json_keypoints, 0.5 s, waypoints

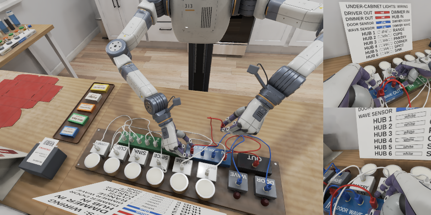R 698 47 859, -2 71 -70, 100 -2 -5, 14, tips 15 26 124, 15 66 125, 7 44 67, -10 41 58, -22 40 54. L 640 157 962, -8 -61 -79, -99 13 0, 2, tips 16 -35 124, 16 -58 126, 7 -45 63, -10 -43 56, -22 -42 51. Base. Camera 1011 91 1485, -61 -25 -75, -25 96 -12
{"right": {"points": [700.0, -37.9, 943.3, 680.7, 47.7, 859.7, 714.4, 47.0, 858.1], "thumb": [14.7, 26.4, 124.0], "index": [15.0, 66.4, 125.0], "middle": [6.6, 43.8, 66.9], "ring": [-9.9, 40.7, 58.3], "little": [-21.6, 40.2, 53.5]}, "left": {"points": [649.3, 229.5, 1057.4, 628.8, 158.2, 962.5, 650.4, 155.3, 962.5], "thumb": [15.9, -34.8, 123.9], "index": [16.2, -58.4, 125.6], "middle": [6.9, -44.7, 62.7], "ring": [-9.8, -42.7, 55.7], "little": [-21.9, -42.1, 51.0]}, "base": [0.0, 0.0, 0.000]}

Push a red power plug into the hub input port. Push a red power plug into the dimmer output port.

{"right": {"points": [698.3, -85.9, 1017.1, 679.8, -2.3, 931.4, 713.1, -3.0, 929.9], "thumb": [14.8, 27.0, 124.0], "index": [14.7, 66.5, 125.0], "middle": [6.7, 43.4, 73.9], "ring": [-9.9, 40.4, 63.3], "little": [-21.2, 39.1, 58.7]}, "left": {"points": [659.9, 122.4, 1050.7, 626.7, 47.8, 962.2, 645.8, 41.8, 962.3], "thumb": [17.1, -41.9, 121.8], "index": [17.0, -49.9, 122.9], "middle": [6.9, -44.8, 62.7], "ring": [-10.0, -42.1, 56.2], "little": [-21.5, -42.2, 51.2]}}
